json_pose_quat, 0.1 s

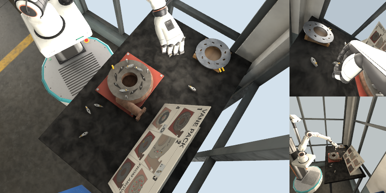R 556 463 28, 7 0 -100, 100 -1 7, 9, tips 24 45 155, 25 89 157, 9 62 105, -14 57 94, -30 55 85. Base. Camera 940 62 881, -27 17 -95, 54 84 0
{"arm": {"position": [0.556, 0.463, 0.028], "rotation": [0.026, 0.711, 0.703, 0.024], "gripper": 0.009, "thumb": [0.024, 0.045, 0.155], "index": [0.025, 0.089, 0.157], "middle": [0.009, 0.062, 0.105], "ring": [-0.014, 0.057, 0.094], "little": [-0.030, 0.055, 0.085]}, "base": [0.000, 0.000, 0.000]}

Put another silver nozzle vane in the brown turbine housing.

{"arm": {"position": [0.561, 0.462, 0.025], "index": [0.024, 0.089, 0.156], "middle": [0.009, 0.062, 0.104], "little": [-0.030, 0.055, 0.084]}}
